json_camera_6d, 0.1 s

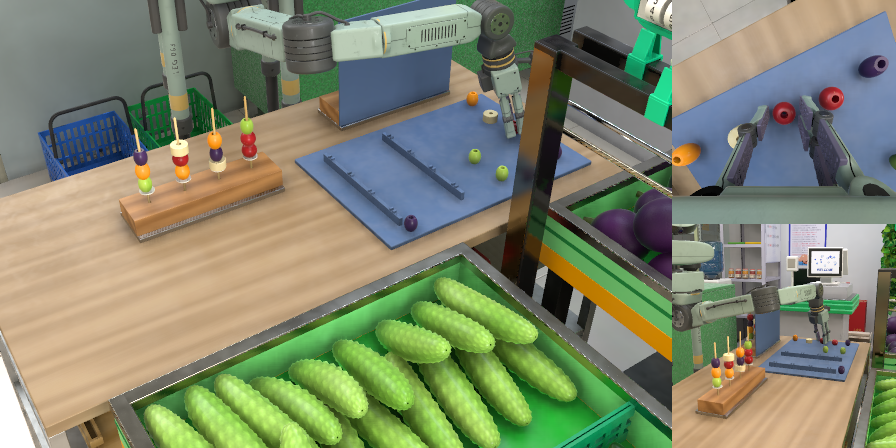R 372 -216 1742, 30 73 61, 12 60 -79, 38. Base. Camera 934, -1 -79 -61
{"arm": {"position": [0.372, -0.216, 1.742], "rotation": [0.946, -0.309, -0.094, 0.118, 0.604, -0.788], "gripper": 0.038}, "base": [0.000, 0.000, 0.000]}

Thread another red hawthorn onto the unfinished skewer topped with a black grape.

{"arm": {"position": [0.372, -0.213, 1.743], "rotation": [0.946, -0.309, -0.095, 0.118, 0.604, -0.788], "gripper": 0.024}, "base": [0.000, 0.000, 0.000]}
